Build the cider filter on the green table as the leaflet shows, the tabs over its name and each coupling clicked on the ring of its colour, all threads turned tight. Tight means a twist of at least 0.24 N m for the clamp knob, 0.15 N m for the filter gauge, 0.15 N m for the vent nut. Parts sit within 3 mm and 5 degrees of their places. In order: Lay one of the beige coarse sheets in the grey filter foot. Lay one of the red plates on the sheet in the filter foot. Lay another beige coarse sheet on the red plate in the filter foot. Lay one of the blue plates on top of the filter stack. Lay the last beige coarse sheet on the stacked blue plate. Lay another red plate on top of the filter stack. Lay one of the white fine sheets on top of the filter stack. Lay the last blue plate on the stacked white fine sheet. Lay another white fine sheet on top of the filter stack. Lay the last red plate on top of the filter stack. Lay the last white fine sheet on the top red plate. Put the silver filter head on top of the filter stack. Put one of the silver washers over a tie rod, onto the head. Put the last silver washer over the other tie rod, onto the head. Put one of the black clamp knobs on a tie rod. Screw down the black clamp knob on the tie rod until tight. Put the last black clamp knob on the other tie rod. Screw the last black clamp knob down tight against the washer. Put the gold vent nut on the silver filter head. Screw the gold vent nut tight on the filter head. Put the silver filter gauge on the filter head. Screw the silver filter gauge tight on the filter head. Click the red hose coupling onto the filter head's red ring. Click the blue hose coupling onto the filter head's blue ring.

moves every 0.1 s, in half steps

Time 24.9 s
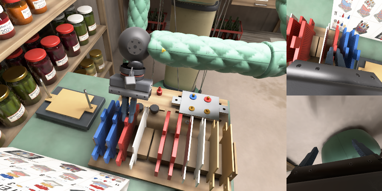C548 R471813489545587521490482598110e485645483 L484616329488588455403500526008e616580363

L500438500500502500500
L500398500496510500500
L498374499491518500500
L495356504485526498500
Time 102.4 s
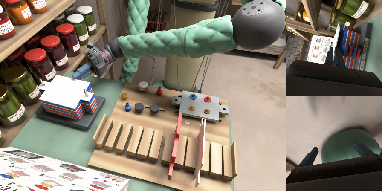C548 R471813490545587521490482598110e485645483 L432620381430515431505598516010e568557362

L552482525508498502500
L562472485527492509500
L577468445547482515516
L594474425558476519500
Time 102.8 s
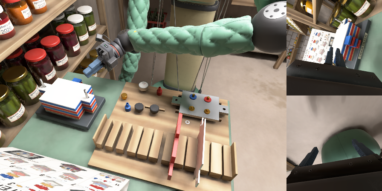C548 R471813490545587520490482598110e485645483 L444616380433524430499594533009e582557358

L603480416564470521500
L606482415564466521500
L604482419562462521500
L608482416560458520500
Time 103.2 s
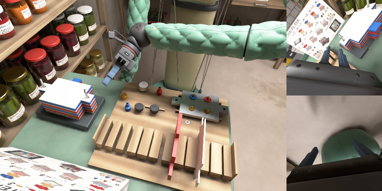C548 R471813490545587521490482598110e485645483 L465613363444546431474569568025e610560355

L607482418556454518500
L606480415555450517500
L604482419553448516500
L606482420549446514500
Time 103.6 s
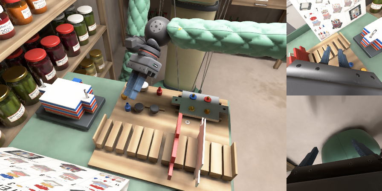C548 R471813490545587521490482598110e485645483 L487610345459567438442534574025e632560356

L606480420545442514500
L605480422541440512500
L602480422539438508500
L597480427535440506500
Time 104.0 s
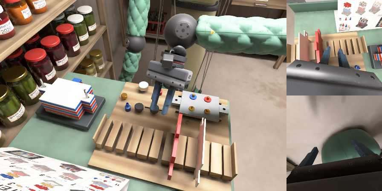C548 R471813490545587521490482598110e485645483 L509606329477582447413507549025e647559359

L579488442528450504500
L550506464517468503500
L521516487506484501500
L505510499
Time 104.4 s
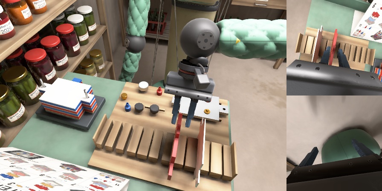C548 R471813490545587521490482598110e485645483 L521607320487588455403499526025e653559361

hold
hold
hold
L499498502
L496498502
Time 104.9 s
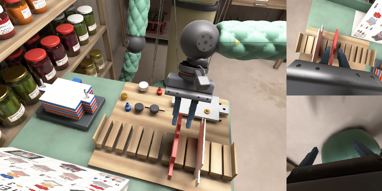C548 R471813490545587521490482598110e485645483 L521607320488588455403499525025e653559361

L495498504
hold
hold
hold
L498514503
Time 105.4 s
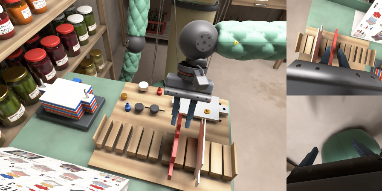C548 R471813490545587521490482598110e485645483 L520608320488588455403499526025e652559361

L498534503
L498544503
L497534501500500500475
L499522502
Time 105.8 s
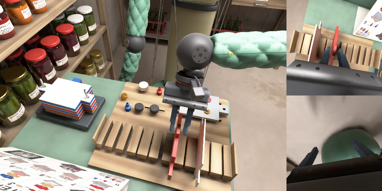C548 R471813489545587521490482598110e485645483 L520616320488588455403499525025e652563362

hold
hold
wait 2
L499492502
L499468502
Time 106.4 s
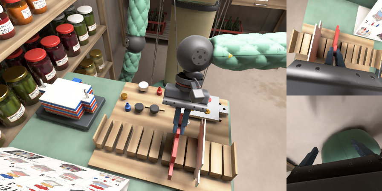C548 R471813490545587521490482598110e485645483 L520616320488588455403499525008e652563362

L498438503
L494404506498502499500
L483390513494508499500e486452480
L450418536483530497500
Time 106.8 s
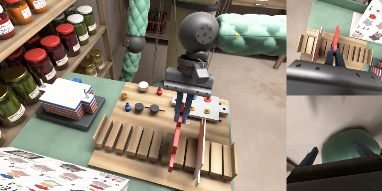C548 R471813490545587521490482598110e485645483 L519600320487588454404500528008e651556359

L413468559470550497500
L390500575458562492500
L385508580455564490500
L382510582450564487500
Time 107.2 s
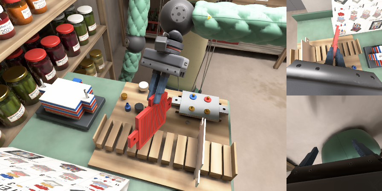C548 R471813490545587521490482598110e485645483 L499597334470575441422517561008e641555356

L384508581448558486500
L382508585443556483500
L384508586441552482500
L386508582437548480500
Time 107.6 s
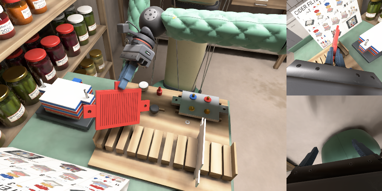C548 R471813489545587521490482598110e485645483 L476600350452554431454551572008e622555354

L385506584435544481500
L391506583433538480500
L389506586431534479500
L389504586430528478500
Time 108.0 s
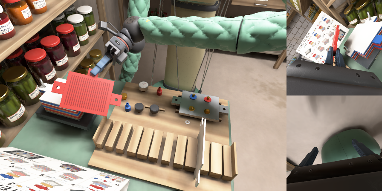C548 R471813490545587521490482598110e485645483 L452602366438528427482585549008e595552354

L391508585427524479500
L407518574435518481500
L428532558448512486500
L458540538468508491500
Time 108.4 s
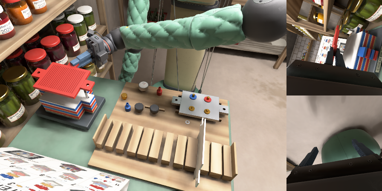C548 R471813490545587520490482598110e485645483 L432606381430504429498600507008e567550361

L483540518486504497500
L501524503
hold
hold
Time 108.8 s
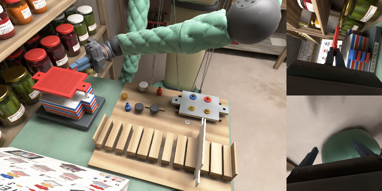C548 R471813489545587521490482598110e485645483 L430612383429501430500600501008e563553363

L502496501
L502496501497500501500
hold
L504498500
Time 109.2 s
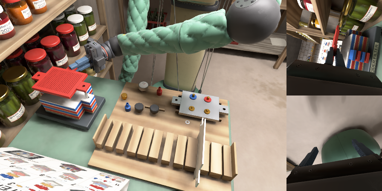C548 R471813490545587520490482598110e485645483 L429612383429500430500600500008e563553363

L505500499499498502500
L505504499
L503506499497500501500
L502508501
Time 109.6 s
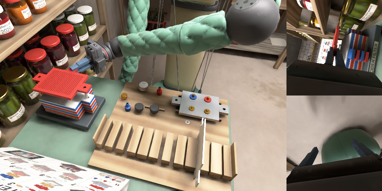C548 R471813490545587520490482598110e485645483 L430614383429500429500600499008e563554363

L502508501
L503508502
L503508502
L503506502
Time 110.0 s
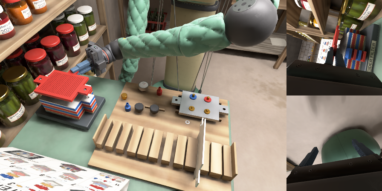C548 R471813490545587520490482598110e485645483 L430616383429499430500600499008e563556364

hold
hold
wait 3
L504496500
L507496500
